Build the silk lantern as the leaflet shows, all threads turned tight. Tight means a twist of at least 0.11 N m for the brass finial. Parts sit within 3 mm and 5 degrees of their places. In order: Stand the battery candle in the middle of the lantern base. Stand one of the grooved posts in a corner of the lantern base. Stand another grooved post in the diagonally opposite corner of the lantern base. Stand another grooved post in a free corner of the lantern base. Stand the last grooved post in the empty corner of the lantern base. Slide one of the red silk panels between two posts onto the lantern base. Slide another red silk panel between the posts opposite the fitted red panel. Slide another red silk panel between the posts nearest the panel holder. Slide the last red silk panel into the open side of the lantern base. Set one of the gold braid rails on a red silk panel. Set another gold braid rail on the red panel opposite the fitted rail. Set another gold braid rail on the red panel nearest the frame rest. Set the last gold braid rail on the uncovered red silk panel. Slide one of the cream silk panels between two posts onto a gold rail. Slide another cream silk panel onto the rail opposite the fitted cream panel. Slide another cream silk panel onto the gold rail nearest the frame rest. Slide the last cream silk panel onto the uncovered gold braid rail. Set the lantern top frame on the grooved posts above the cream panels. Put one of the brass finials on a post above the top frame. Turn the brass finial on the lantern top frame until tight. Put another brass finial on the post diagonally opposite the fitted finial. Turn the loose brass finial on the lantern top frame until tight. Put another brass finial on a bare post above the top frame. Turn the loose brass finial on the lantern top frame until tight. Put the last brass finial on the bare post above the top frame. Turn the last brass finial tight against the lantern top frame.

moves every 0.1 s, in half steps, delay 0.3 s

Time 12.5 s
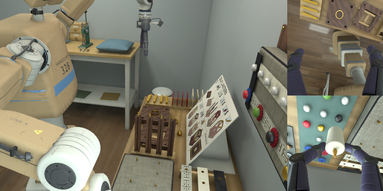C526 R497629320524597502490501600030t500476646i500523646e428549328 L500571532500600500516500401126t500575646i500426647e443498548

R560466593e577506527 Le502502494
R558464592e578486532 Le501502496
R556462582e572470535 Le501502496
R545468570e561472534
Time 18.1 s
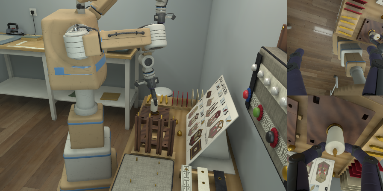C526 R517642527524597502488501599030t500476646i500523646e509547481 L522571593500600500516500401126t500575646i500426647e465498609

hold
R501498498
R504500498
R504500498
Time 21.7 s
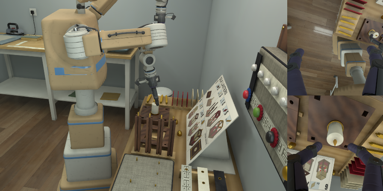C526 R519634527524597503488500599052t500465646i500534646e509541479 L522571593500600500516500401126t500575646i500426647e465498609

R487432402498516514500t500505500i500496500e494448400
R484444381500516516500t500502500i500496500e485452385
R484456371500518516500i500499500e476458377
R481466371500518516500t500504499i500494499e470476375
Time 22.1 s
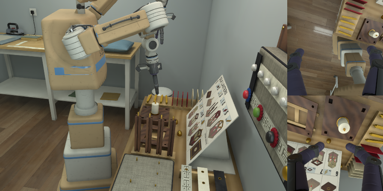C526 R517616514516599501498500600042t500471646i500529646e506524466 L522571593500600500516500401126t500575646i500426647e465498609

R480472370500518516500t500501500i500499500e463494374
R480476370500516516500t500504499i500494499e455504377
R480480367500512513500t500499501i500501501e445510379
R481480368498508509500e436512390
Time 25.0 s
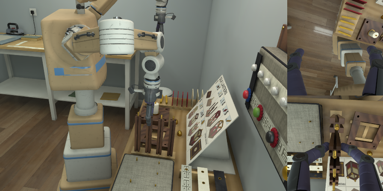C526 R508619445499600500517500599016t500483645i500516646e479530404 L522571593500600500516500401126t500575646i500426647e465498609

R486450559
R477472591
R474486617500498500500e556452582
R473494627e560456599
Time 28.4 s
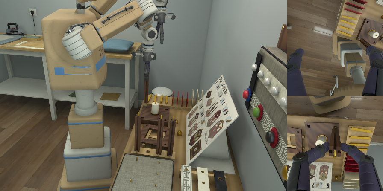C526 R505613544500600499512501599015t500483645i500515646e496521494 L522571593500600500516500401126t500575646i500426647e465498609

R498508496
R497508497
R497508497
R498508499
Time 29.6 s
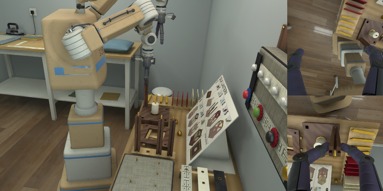C526 R505620544500600499512501599015t500483645i500515646e497525495 L522571593500600500516500401126t500575646i500426647e465498609

hold
Rt500508497i500488496
Rt500501500i500499500
Rt500498500i500502500
Rt500496500i500504500
Rt500492500i500508500
Rt500492500i500509500
Rt500495500i500506500
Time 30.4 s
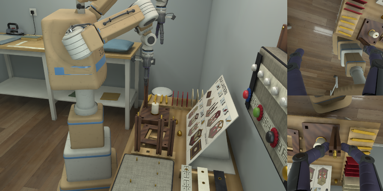C526 R505620544500600499512501599019t500481646i500518646e498525495 L522571593500600500516500401126t500575646i500426647e465498609

hold
R498480499
R498450499
R498426496e482454490
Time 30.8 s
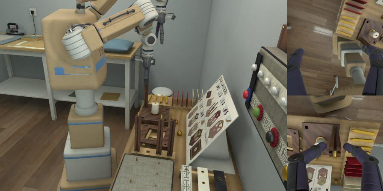C526 R505620544500600499512501599035t500474646i500526646e498525495 L522571593500600500516500401126t500575646i500426647e465498609

R498414493e478446486
R500422476
R504444446
R510468411
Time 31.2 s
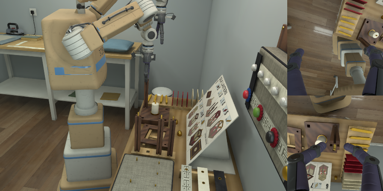C526 R505610544500600499512501599035t500474646i500526646e494516493 L522571593500600500516500401126t500575646i500426647e465498609

R515486384499502502500
R517498370e519488385
R516502361500502500500e510492377
R516502361e500496377
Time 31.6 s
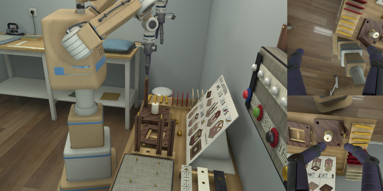C526 R507600531500600500512500599035t500474646i500526646e497510477 L522571593500600500516500401126t500575646i500426647e465498609

R516502364499502502500e492502383
R515502365
R515502368497502500500
R516502364
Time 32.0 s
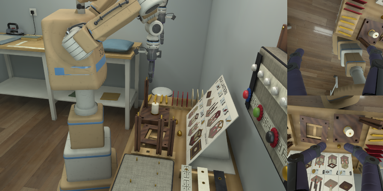C526 R511600503500600500513500599035t500474646i500526646e497509450 L522571593500600500516500401126t500575646i500426647e465498609

R517502367498502499500
R517502367e453522407
R517500370e451522422
R516502382497502500500e460524436
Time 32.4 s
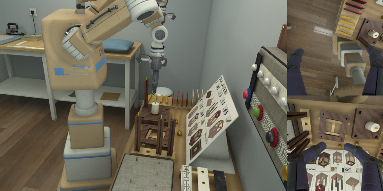C526 R515601476499600500514500599035t500474646i500526646e491513426 L522571593500600500516500401126t500575646i500426647e465498609

R511504404e471522454
R509510434
R506518466
R502518489
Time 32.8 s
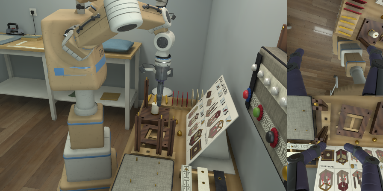C526 R518603450499600501515499599035t500474646i500526646e481518411 L522571593500600500516500401126t500575646i500426647e465498609

R498508499
hold
R497496500
hold
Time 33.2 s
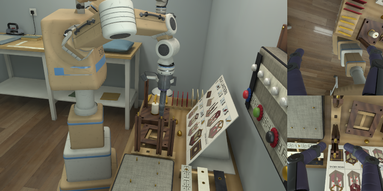C526 R519606443499600500515500599035t500474646i500526646e481521409 L522571593500600500516500401126t500575646i500426647e465498609

R497506503t500501500i500498500
R497522503500502497500t500506499i500490498
R497538503t500501500i500497500
R497550503t500508498i500489497
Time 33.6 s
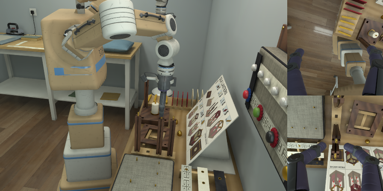C526 R519607443499600500515500599035t500474646i500526646e481521409 L522571593500600500516500401126t500575646i500426647e465498609

R497548503t500503501i500498501e518536497
R496536502i500498501e513530498
R496520502t500497502i500504502
R496506502t500505499i500492498
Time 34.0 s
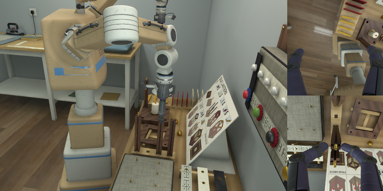C526 R519617443500600500516500599020t500480645i500517645e483527409 L522571593500600500516500401126t500575646i500426647e465498609

Rt500512495i500482493
Rt500505500i500496500
Rt500503499i500497499
Rt500509497i500488496
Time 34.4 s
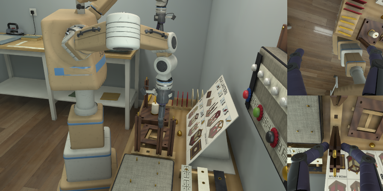C526 R519620443500600500516500599017t500482645i500515645e484529408 L522571593500600500516500401126t500575646i500426647e465498609

Rt500515493i500478490
R496496505i500478490
Rt500516494i500478490
Rt500515494
R497496503
hold
R497494503
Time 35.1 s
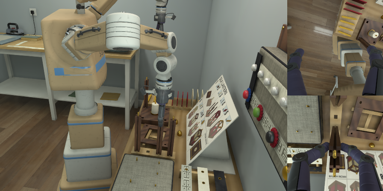C526 R519620444500600500516500599015t500483645i500515646e484529408 L522571593500600500516500401126t500575646i500426647e465498609

R499468502
R497440503
R500426516
R503432534
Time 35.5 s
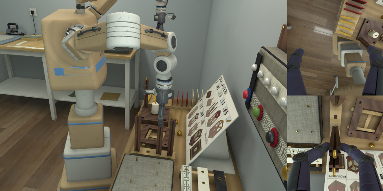C526 R519618444500600500516500599015t500483645i500515646e484528409 L522571593500600500516500401126t500575646i500426647e465498609

R510454572
R517474606e553462580
R520488630e563468601
R521494642502498501500e563478611
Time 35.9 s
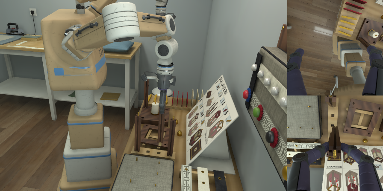C526 R520605451501600500516500599015t500483645i500515646e485521413 L522571593500600500516500401126t500575646i500426647e465498609

R518500642e557492618
R520500643501498498500e549498624
R519500640501498498500e540504626
R520502633e528510624
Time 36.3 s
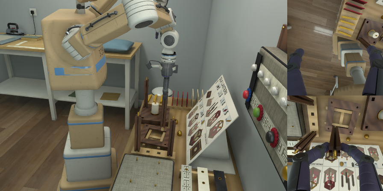C526 R525604478500600499516501599015t500483645i500515646e497516435 L522571593500600500516500401126t500575646i500426647e465498609

R516510611e518518605
R511522583e513524580
R506530545
R501536514
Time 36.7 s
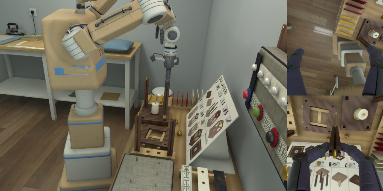C526 R529605505500600499515501599015t500483645i500515646e503517460 L522571593500600500516500401126t500575646i500426647e465498609

R498526499501498498500
R498510496
hold
hold
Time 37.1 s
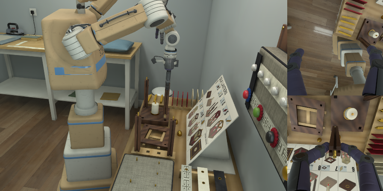C526 R530612511500600499514500599015t500483645i500515646e505522466 L522571593500600500516500401126t500575646i500426647e465498609

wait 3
R497498497
hold
R497498497
hold
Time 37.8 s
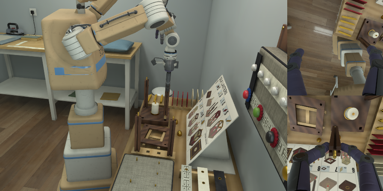C526 R531612511500600500514500599015t500483645i500515646e505522466 L522571593500600500516500401126t500575646i500426647e465498609

hold
R498500499
R498504499
R498506499
R497508497i500477489
R497508497
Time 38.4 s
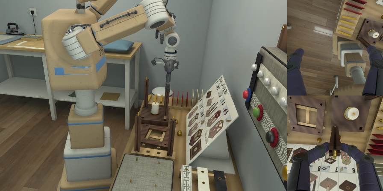C526 R531613510500600500514500599015t500483645i500515646e505522466 L522571593500600500516500401126t500575646i500426647e465498609

R497508500
R497508500
R497508500
R497508500
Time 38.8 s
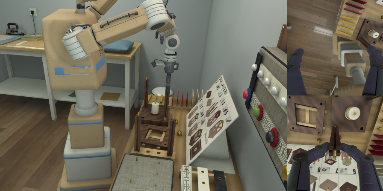C526 R531615510500600500514500599015t500483645i500515646e506524466 L522571593500600500516500401126t500575646i500426647e465498609

R497508500
R496508499
R496508499
R498508499
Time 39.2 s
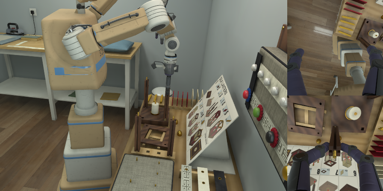C526 R531617510500600500514500599015t500483645i500515646e507525466 L522571593500600500516500401126t500575646i500426647e465498609

R498508499
R497506500
hold
R496496499
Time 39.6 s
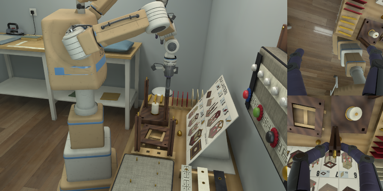C526 R531620510500600500514500599015t500483645i500515646e507527466 L522571593500600500516500401126t500575646i500426647e465498609

hold
R498498499
hold
hold
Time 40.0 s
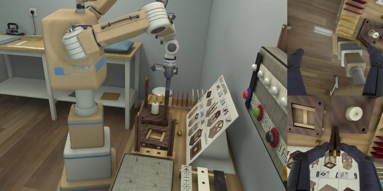C526 R531620510500600500514500599015t500483645i500515645e507527466 L522571593500600500516500401126t500575646i500426647e465498609

hold
Rt500508497i500487495
Rt500501500i500499500
Rt500498500i500502500
Rt500496500i500504500
Rt500492500i500508500
Rt500492500i500509500
Rt500495500
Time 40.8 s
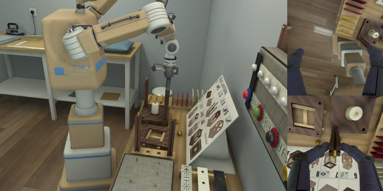C526 R531620510500600500514500599019t500481646i500517646e507527466 L522571593500600500516500401126t500575646i500426647e465498609

Ri500503500
R496484499
R496454499i500500501
R498428499
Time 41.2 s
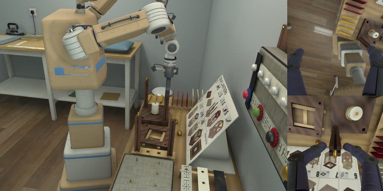C526 R531620510500600500514500599035t500473646i500526646e507527466 L522571593500600500516500401126t500575646i500426647e465498609

R497418497
R497424485
R495440459
R496464428502502501500
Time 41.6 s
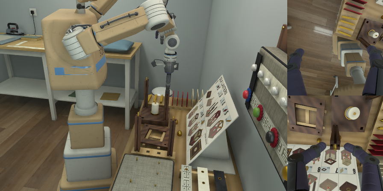C526 R531610510501600500514500599036t500473646i500526647e504520465 L522571593500600500516500401126t500575646i500426647e465498609

R497484395e486488412
R497498374e481494402
R495504367
R496504370
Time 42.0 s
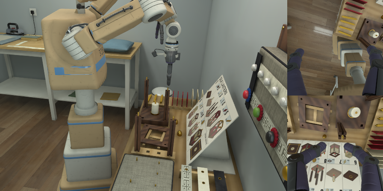C526 R531600500501600501514499599036t500473646i500526647e501515452 L522571593500600500516500401126t500575646i500426647e465498609

R496504370499502502500
R496504373
R496504375497502500500e462512431
R497504390e466510447
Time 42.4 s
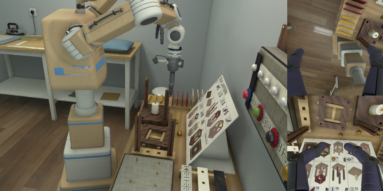C526 R531601473500600501515499599036t500473646i500526647e495516430 L522571593500600500516500401126t500575646i500426647e465498609

R497506411
R498510438
R498518469
R496518489
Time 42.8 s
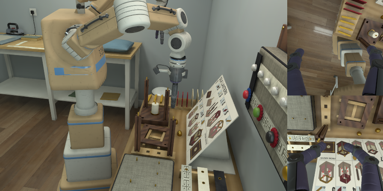C526 R530603448500600501516499599036t500473646i500526647e487519416 L522571593500600500516500401126t500575646i500426647e465498609

R497510500
hold
hold
hold
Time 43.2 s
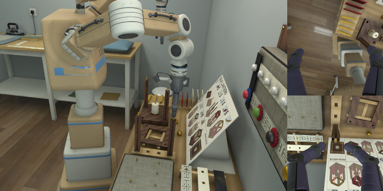C526 R530606441500600501516499599036t500473646i500526647e486522414 L522571593500600500516500401126t500575646i500426647e465498609

hold
hold
R496496505
hold
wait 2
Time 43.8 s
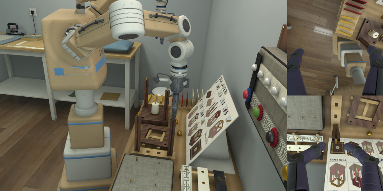C526 R530606441500600500516500599036t500473646i500526647e486522414 L522571593500600500516500401126t500575646i500426647e465498609

R497514503500502500500t500501500i500497499
R497532503t500506499i500489497
R497548503t500502500i500496499
R499550502t500506498i500490497
R496542502t500503501i500498502
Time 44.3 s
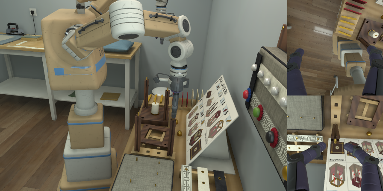C526 R530609442500600500517500599034t500474646i500525646e487523414 L522571593500600500516500401126t500575646i500426647e465498609

R496530502e510526498
R496514502t500502501i500499502
Rt500504500i500496500
Rt500505500i500494500
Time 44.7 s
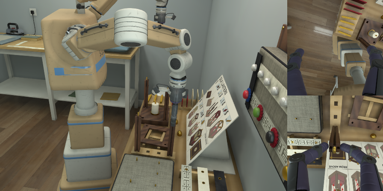C526 R531619442499600500517500599021t500479645i500517646e489529413 L522571593500600500516500401126t500575646i500426647e465498609

Rt500502499i500495498
Rt500508497i500486494
Rt500514494i500478489
Rt500516493i500477489
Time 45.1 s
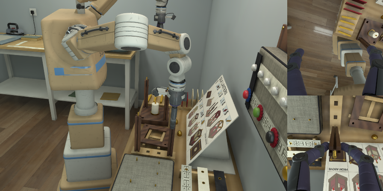C526 R530620442500600500517500599018t500481646i500516647e489530413 L522571593500600500516500401126t500575646i500426647e465498609

Rt500517493
hold
Rt500516494
hold
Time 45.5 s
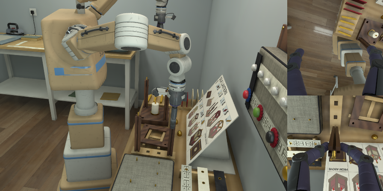C526 R530620442500600500517500599015t500482645i500514646e489530413 L522571593500600500516500401126t500575646i500426647e465498609

R497490503
R497466503
R496438505
R491428513
R485434530
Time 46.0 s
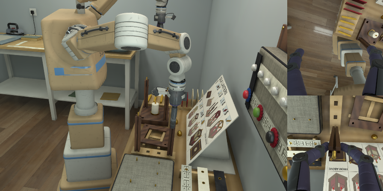C526 R531618442500600500517500599015t500483646i500515646e489529413 L522571593500600500516500401126t500575646i500426647e465498609

R474454564
R460474600e522472542
R450488620499498502500
R445494626
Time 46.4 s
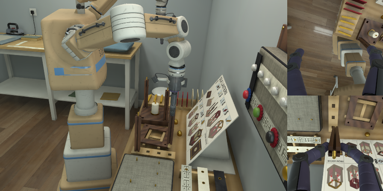C526 R528605448500600500517499599015t500482646i500515646e487523415 L522571593500600500516500401126t500575646i500426647e465498609

R445500629502498501500
R445500629e539484586
R445500629e535482598
R445498629e531486605
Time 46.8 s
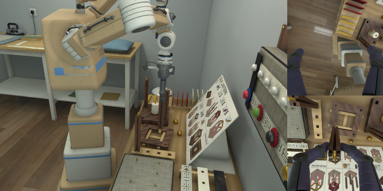C526 R518604473500600499515501599015t500482646i500515646e495518428 L522571593500600500516500401126t500575646i500426647e465498609

R446500628503498500500e526494609
R449504622e519500611
R458514595e513508590
R470522566
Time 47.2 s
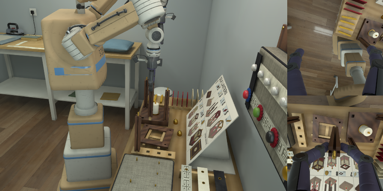C526 R507604499500600499515501599015t500483646i500515646e501514450 L522571593500600500516500401126t500575646i500426647e465498609

R483532535
R492536512502498501500
R497524500
hold
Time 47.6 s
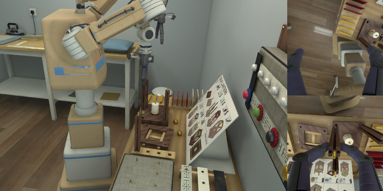C526 R501609515500600500514500599015t500483646i500515646e503517465 L522571593500600500516500401126t500575646i500426647e465498609

hold
hold
hold
hold
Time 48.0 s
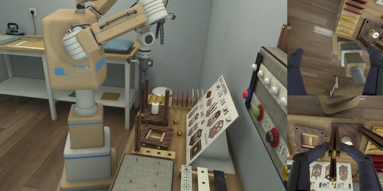C526 R501613515500600500514500599015t500482646i500515646e504519466 L522571593500600500516500401126t500575646i500426647e465498609

R500498497
hold
R498498496
hold
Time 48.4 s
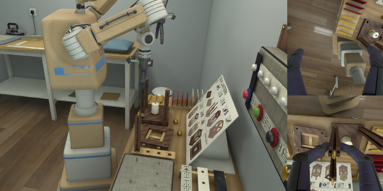C526 R501613515500600500514500599015t500482646i500515646e504519466 L522571593500600500516500401126t500575646i500426647e465498609

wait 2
R497500500
R499504502497500500500
R499508502
R497508500
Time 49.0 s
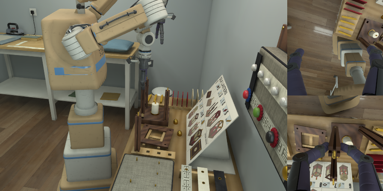C526 R501613514500600500514500599015t500482646i500515646e504520466 L522571593500600500516500401126t500575646i500426647e465498609

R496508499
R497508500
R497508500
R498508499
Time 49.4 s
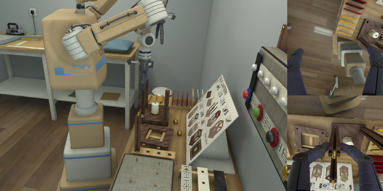C526 R501615515499600499514501599015t500482646i500515646e505521467 L522571593500600500516500401126t500575646i500426647e465498609

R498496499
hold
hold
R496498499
